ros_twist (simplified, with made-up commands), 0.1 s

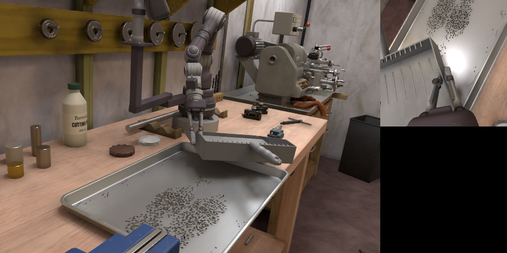R 179 -308 82, 37 -40 -84, -75 -66 -2, 4. Camera 554 -998 353, -48 83 -29, 85 52 8

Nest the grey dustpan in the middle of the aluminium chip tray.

twist: {linear: {x: -0.049, y: -0.126, z: -0.004}, angular: {x: 0.02, y: 0.00, z: -0.72}}
gripper: {position: 0.000}
